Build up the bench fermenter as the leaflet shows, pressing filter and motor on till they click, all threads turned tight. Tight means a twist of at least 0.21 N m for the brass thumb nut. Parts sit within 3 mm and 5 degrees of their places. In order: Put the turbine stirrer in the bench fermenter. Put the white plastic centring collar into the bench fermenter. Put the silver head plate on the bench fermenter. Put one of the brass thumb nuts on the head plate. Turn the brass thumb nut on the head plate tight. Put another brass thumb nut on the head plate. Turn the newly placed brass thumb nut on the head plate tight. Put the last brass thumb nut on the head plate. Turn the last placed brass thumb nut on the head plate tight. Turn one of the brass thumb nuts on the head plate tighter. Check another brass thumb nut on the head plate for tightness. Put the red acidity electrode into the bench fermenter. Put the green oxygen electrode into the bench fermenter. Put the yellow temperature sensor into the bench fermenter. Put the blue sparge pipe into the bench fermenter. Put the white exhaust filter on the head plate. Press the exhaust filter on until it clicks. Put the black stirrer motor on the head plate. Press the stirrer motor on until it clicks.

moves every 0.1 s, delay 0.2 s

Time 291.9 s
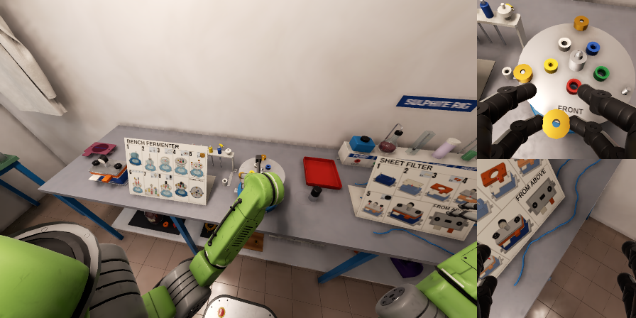C544 R668608294553582523539500408126t518426647i518574647m482574647r482426647e583606250 L515623349502573568600500497040t519528647i518472647m482481646r482520646e466620263

B502478503
B502481502
B501485502
B501489502
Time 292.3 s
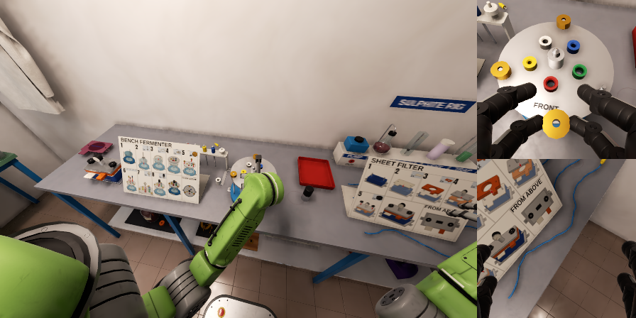C544 R668608294553582523539500408126t518426647i518574647m482574647r482426647e583606250 L515623349502573568600500497040t519528647i518472647m482481646r482520646e465620263

B500493501
hold
hold
hold
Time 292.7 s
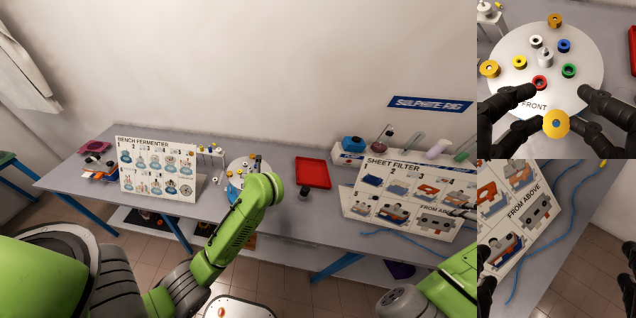C544 R668608294553582523539500408126t518426647i518574647m482574647r482426647e583606250 L515623349502573568600500497040t519528647i518472647m482481646r482520646e466620263

hold
hold
hold
hold
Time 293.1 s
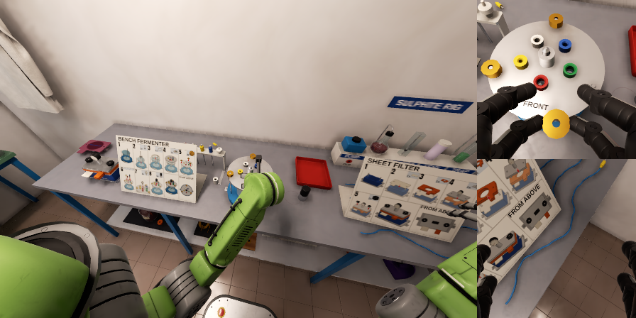C544 R669608294553582523539500408126t518426647i518574647m482574647r482426647e584606250 L515623349503573568600500497040t519528647i518472647m482481646r482520646e467620263

hold
hold
hold
L499499500
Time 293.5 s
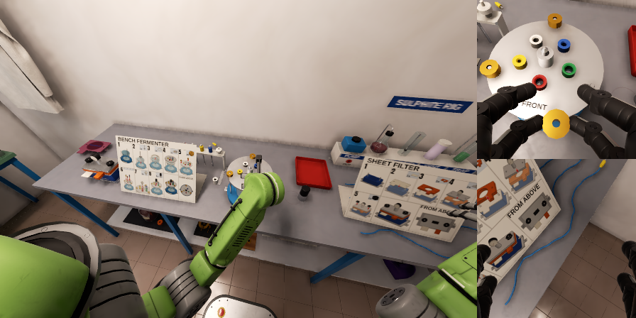C544 R668608294553582523539500408126t518426647i518574647m482574647r482426647e584606250 L515623349502573568600500497040t519528647i518472647m482481646r482520646e466620263

L503498503
L507497507
L512495513
L516494518
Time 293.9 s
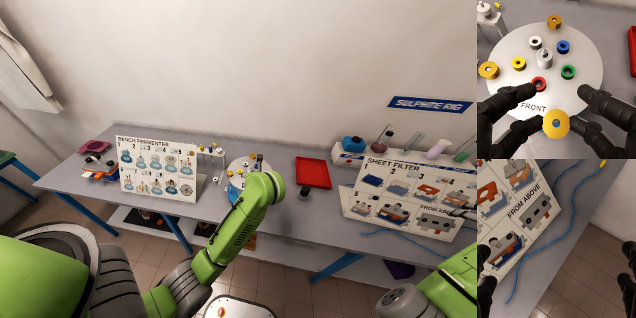C544 R669608294553582523539500408126t518426647i518574647m482574647r482426647e584606250 L516622350502573568600500497040t519528647i518472647m482481646r482520646e467620264

L521494522500499500500
L523496523
L520501519
L514507513501500499500
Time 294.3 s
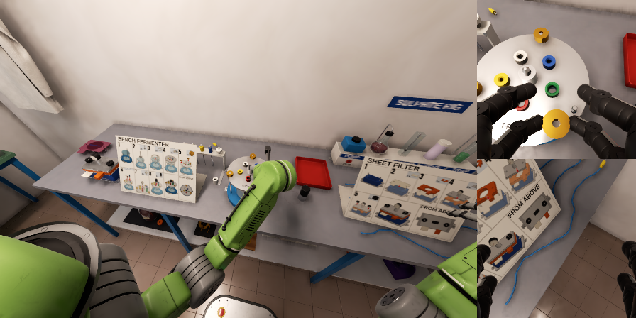C544 R668608294553582523539500408126t518426647i518574647m482574647r482426647e584606250 L525620360501574568600501498040t519528647i518472647m482481646r482520646e477616273

L507510506
L502511501
L499507499
hold
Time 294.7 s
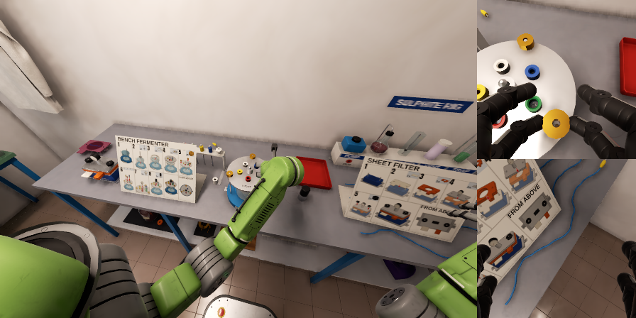C544 R668608294553582523539500408126t518426647i518574647m482574647r482426647e584606250 L529624363501573568600500498040t519528647i518472647m482481646r482520646e479616275

hold
hold
L499503499
L499507499
L499508499
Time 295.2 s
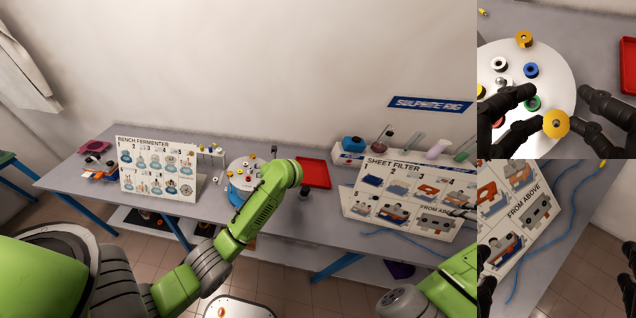C544 R668608294553582523539500408126t518426647i518574647m482574647r482426647e584606250 L530625364501573568600500498040t519528647i518472647m482481646r482520646e479617275

L499507499
L499506499
L499506499
L499506499
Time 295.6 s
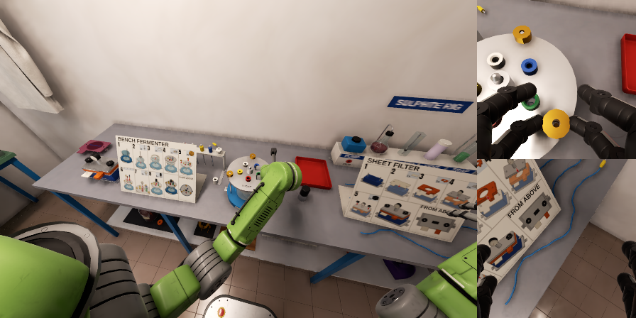C544 R668608294553582523539500408126t518426647i518574647m482574647r482426647e584606250 L530629364501573568600500498040t519528647i518472647m482481646r482520646e478619274

L498506499
hold
hold
hold
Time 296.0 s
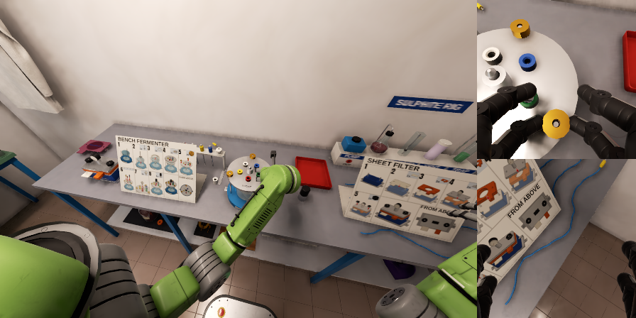C544 R668608294553582523539500408126t518426647i518574647m482574647r482426647e584606250 L530631363501573568600500498040t519528647i518472647m482481646r482520646e478620274

L499501499t500497500i500504500m500499501r500500501
Lm500494501r500505500
L499501499498500500500t500497500m500493501r500506500
L499502499486500501500i500501500m500494500r500505499
L499501499473500501500m500498500r500502500
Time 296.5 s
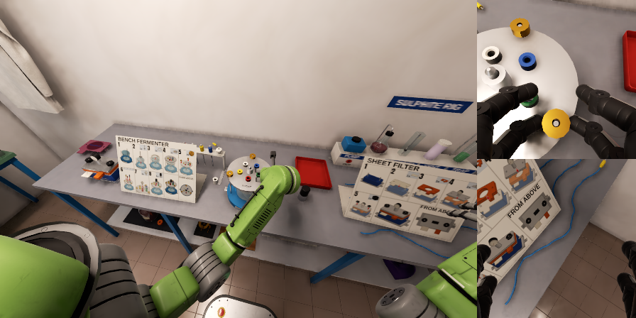C544 R668608294553582523539500408126t518426647i518574647m482574647r482426647e584606250 L530632363501573568600500498035t519526647i518474647m482479647r482521647e478620274

L499501499467500500500m500501500
L499502499466500500500r500499500
L499502498466500501500
L498501498468500501500
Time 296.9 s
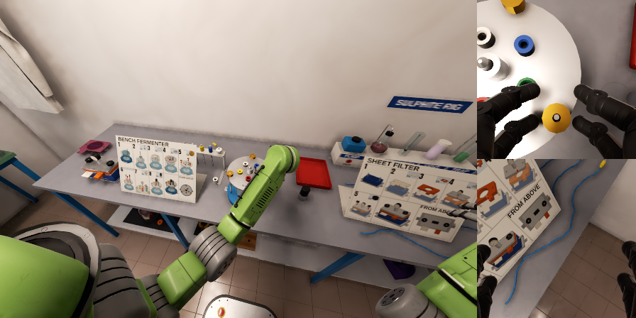C544 R668608294553582523539500408126t518426647i518574647m482574647r482426647e584606250 L530634363500591542600500498033t519525647i518476647m482474647r482525647e483609284

L498501498479500500500i500499500
hold
Li500496501
hold
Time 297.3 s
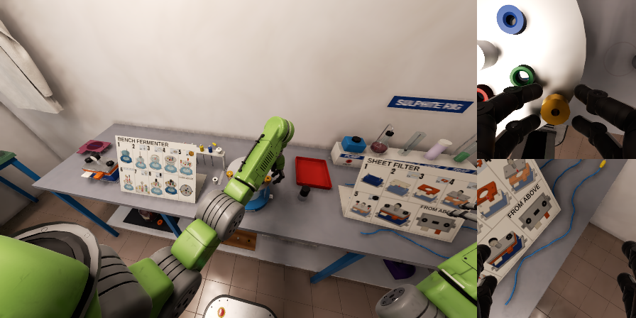C544 R668608294553582523539500408126t518426647i518574647m482574647r482426647e584606250 L530634361499600501600501498030t519524647i518478646m482476647r482525646e487593299

L498499499500496499500t500498500i500498501m500502500r500498500
L498500499500476500500t500496499i500503499m500506498r500495499
L498500499500454500500t500491498i500512497m500514496r500487497e501505501
L498500499500443500500t500500501i500499500m500501500r500499500e501502501
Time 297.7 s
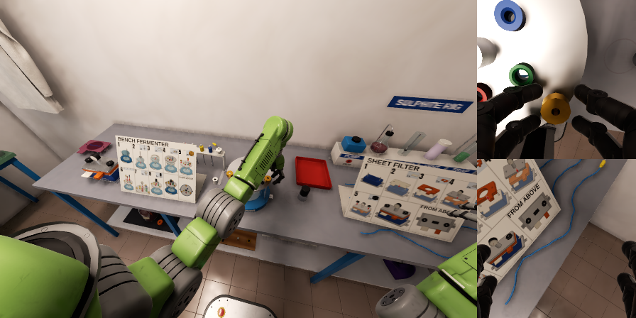C544 R668608294553582523539500408126t518426647i518574647m482574647r482426647e584606250 L530635361500600500600500500030t519524647i518478646m482476647r482524646e487593300

L498499499500441500500t500502501m500496501e500499501
L499499499500441500500i500493502
L499499499500441500500r500503501e502502502
Re500500500 L499499499500442500500e501498500
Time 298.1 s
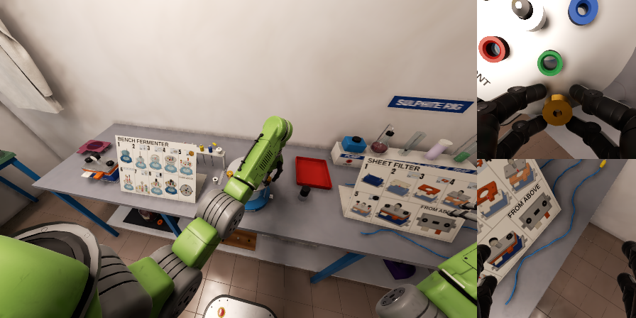C544 R668608293553582523539500408126t518426647i518574647m482574647r482426647e584606250 L529635360500600500573500568024t519521647i518481646m482481646r482519646e487594300

L499499499500441500500e501498500
L499500499500441500500e501501501
L498500500500441500500e501501502
L498499499500441500500t500501500e500499502
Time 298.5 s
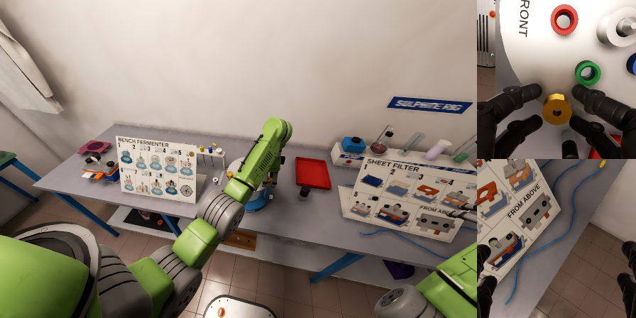C544 R668609293553582523539500408126t518426647i518574647m482574647r482426647e584607250 L530636360500600500485500599027t518521646i518478646m482478646r482522647e487595300

L498499499500441500500e501499501
L498499499500441500500e501500502
L499499499500441500500e501500502
L499499499500441500500e501499502
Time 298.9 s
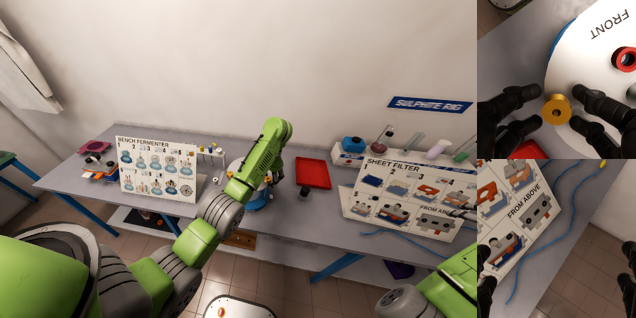C544 R668608294553582523539500408126t518426647i518574647m482574647r482426647e584607250 L530636360500600500415500553029t518522647i518478646m482478646r482522647e487595300

L499500499500441500500e501500502
L498500499500441500500r500502500e500501502
L498499499500442500500r500501500e500500502
L499499499500441500500e500499501
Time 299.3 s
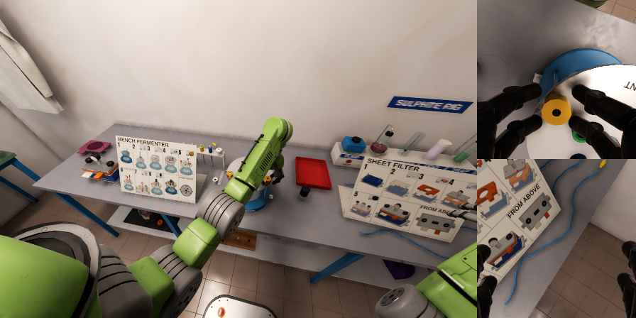C544 R668608294553582523539500408126t518426647i518574647m482574647r482426647e584606250 L529635361500600500405500469029t518522647i518478646m482478646r482522647e487595300

L499499499500441500500e500500501
L499499499501441500500e500501500
L498499499501441500500
L498499499500441499500
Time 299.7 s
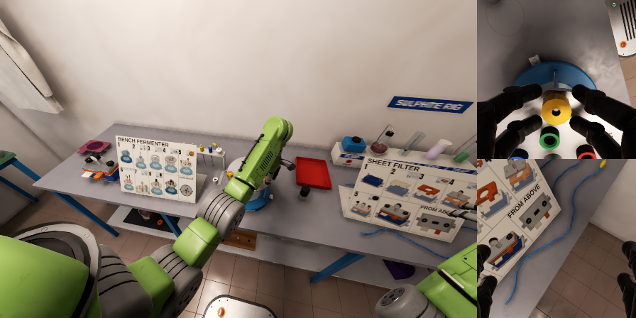C544 R668608294553582523539500408126t518426647i518574647m482574647r482426647e584606250 L530635360500600500462499408029t518522647i518478646m482478646r482522646e487595300

L499499499500445499500
L498500499500465500500
hold
hold
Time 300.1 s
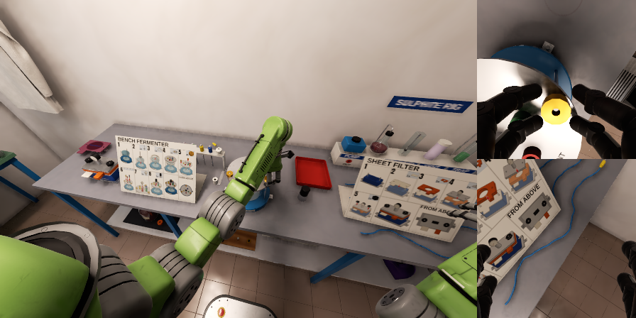C544 R668608294553582523539500408126t518426647i518574647m482574647r482426647e584606250 L529635361500600500534500406029t518522647i518478646m482478646r482522646e487598301

hold
L499499499500500500500
hold
Lt500497500i500503500m500502500r500497500
Lt500495500i500505500m500504500r500495500
hold
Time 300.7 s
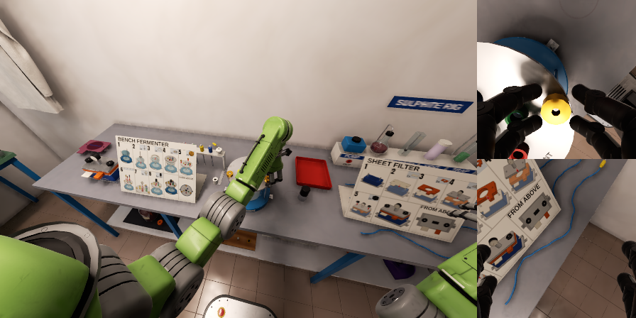C544 R668608294553582523539500408126t518426647i518574647m482574647r482426647e584606250 L530635360500600500544500410029t518522647i518478646m482478646r482522646e488599301

Lt500495500i500505500m500504500r500495500
Lt500495500i500505500m500504500r500495500
Lt500495500i500505500m500504500r500495500
Lt500495500i500505500m500504500r500495500
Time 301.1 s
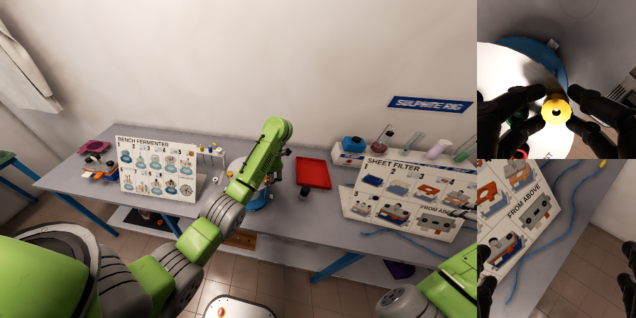C544 R668608293553582523539500408126t518426647i518574647m482574647r482426647e584606250 L530635360500600500544500410017t518516646i518483647m482482646r482517647e488598301

Lt500496500i500505500m500504500r500495500
Lm500504500r500497500
Lt500499500i500501500m500502500r500499500
Lt500494497i500509496m500507497r500491496
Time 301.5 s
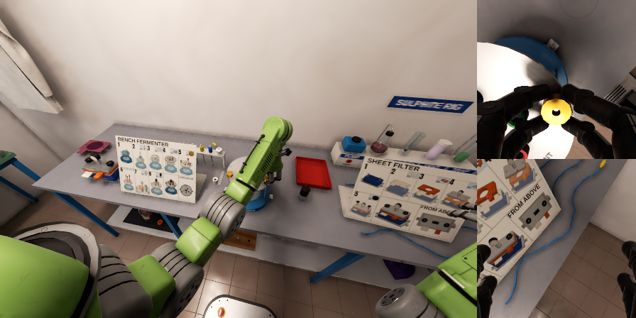C544 R668608293553582523539500408126t518426647i518574647m482574647r482426647e584606250 L530635360500600500544500410006t518510647i518488647m482488646r482512647e488599301

Lt500489495i500517492m500514493r500483492
L498499499500504500500t500489495i500518491m500515493r500483492
L498499499500524500500t500493497i500511495m500509496r500491496
L498498499501546500500t500495498i500508497m500506498r500493497
L498498499500558499500
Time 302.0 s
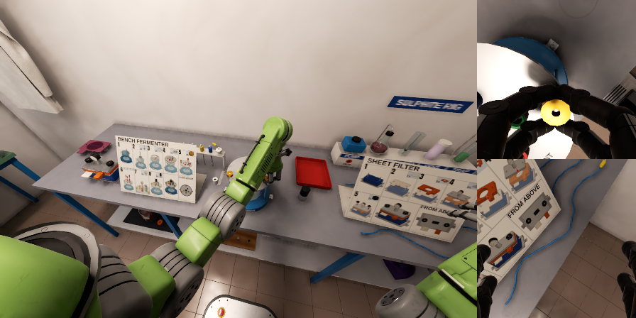C544 R668608293553582523539500408126t518426647i518574647m482574647r482426647e584606250 L529635360500600499539500408000t519506645i518493645m482493644r482506644e487598301

L499498499500560500500
L499499499500560500500t499496499i500508497r500494498
L499499499500560500500t499497499i500507497m500503499r500495498
L498499499500560500500t499498499i500505498m500502499r500496499
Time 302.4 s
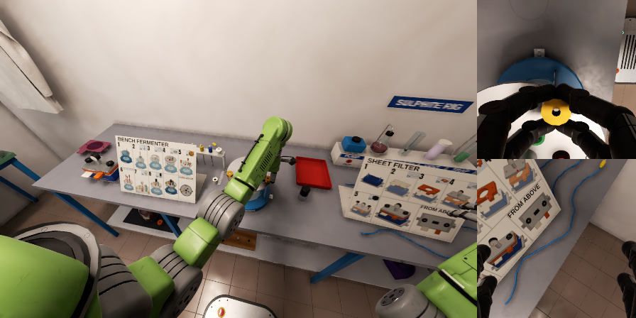C544 R668608293553582523539500408126t518426647i518574647m482574647r482426647e584606250 L530635360500600500458500409000t519506645i518492645m482493644r482506644e487594300

L498499499500560500500t499499500i500504499m500501500r500498500
L499499499500560500500t499500500i500503499m500499500r500499500
L499499499500560500500t500501500i500502500m500499501r500501500
L498499498500560500500i500501500m500498501
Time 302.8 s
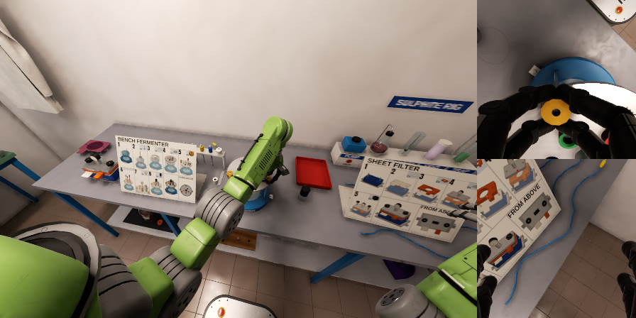C544 R668608293553582523539500408126t518426647i518574647m482574647r482426647e584606250 L529635361500600500403500475000t519507646i518492646m482492645r482506645e486590299

L498499499500560500500t500501500r500501500e500495500
L499500499500559500500i500501499
L498500498500559500500m500498501e501499500
L498500498500560500500i500501500e500501501
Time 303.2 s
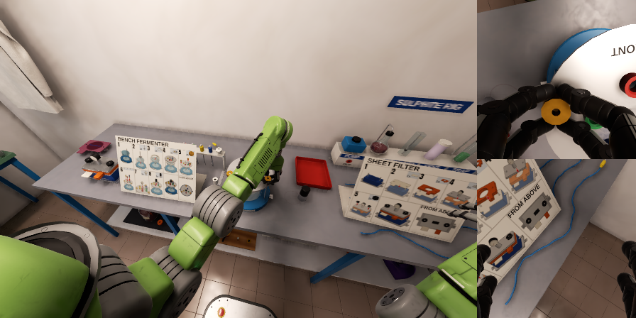C544 R668608293553582523539500408126t518426647i518574647m482574647r482426647e584606250 L530635360500600500419500558001t519508646i518491646m482491645r482508646e486587298

L498500499500560500500i500502499m500499500r500498500e501501500
L498499499500560500500t499499500i500503499m500501499r500497499e501500500
Re501499501 L498499499500560500500e501502501
L498500499500560500500m500501500e501502501
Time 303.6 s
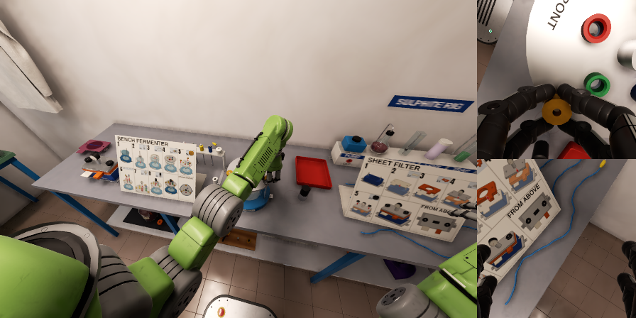C544 R668607293553582523539500408126t518426647i518574647m482574647r482426647e584606250 L529634360500600500482500598001t519508646i518491646m482491646r482509646e486586298

L499500499500560500500r500498499e501499500
L499499499500560500500t500501500i500501500m500499500r500499500e501498500
L498499499500560500500e501500500
L498500499500560500500m500499500e500501500
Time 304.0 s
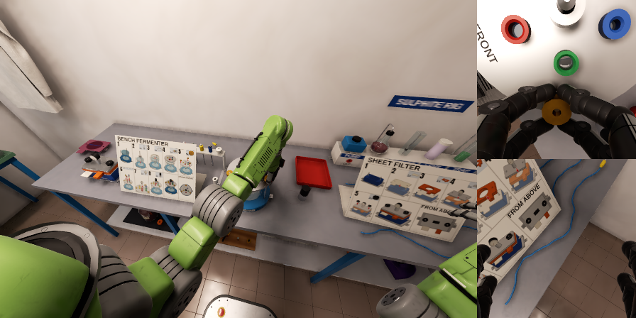C544 R668607294553582523539500408126t518426647i518574647m482574647r482426647e584606250 L529635360500600500564500577000t519508646i518491646m482491646r482508646e486587298

L499500499500560500500r500499500e500501500
L499500499500560500500t500499500i500502499m500501500r500498499e500501500
L499499499500560499500i500503499m500502500r500497499e500501501
L499499499500560500500
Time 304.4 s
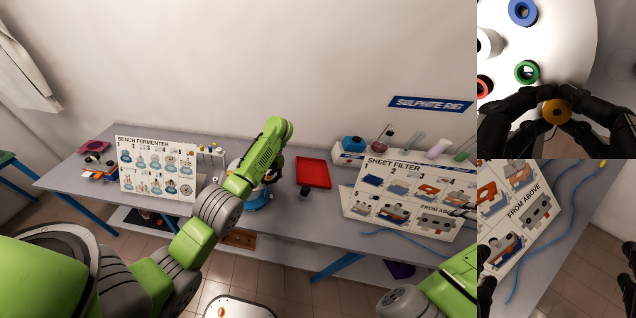C544 R668607294553582523539500408126t518426647i518574647m482574647r482426647e584606250 L530635361499600500599501489001t519508646i518491646m482490646r482509646e486587298

L498500499500556500500t499500500i500502499m500501500
L499500499500536500500r500498499
Lt499501500i500501500m500499500r500499500
hold
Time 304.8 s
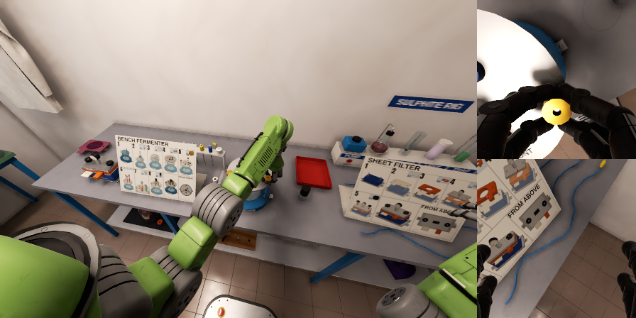C544 R668607293553582523539500408126t518426647i518574647m482574647r482426647e584606250 L530635360500600500565500424000t519508646i518491646m482491646r482509646e486585298

hold
Lt500502500i500500499m500499500r500501500
Lt500506501i500496500m500495501r500505500
Lt500510501i500491500m500492501r500509500
Lt500509501i500490501m500491501r500510501
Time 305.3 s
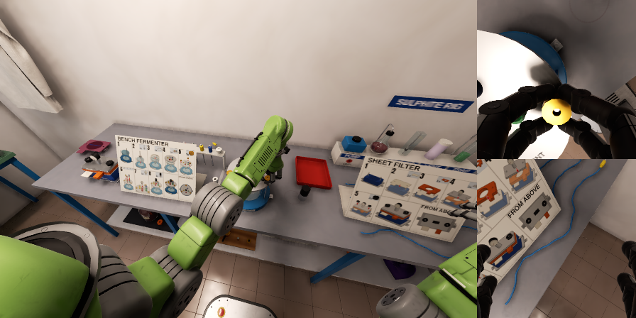C544 R668607294553582523539500408126t518426647i518574647m482574647r482426647e584606250 L530635361500600500556500417001t519508646i518491646m482490646r482509646e486584298

L498499499t500506500
Li500496500r500504500
hold
hold
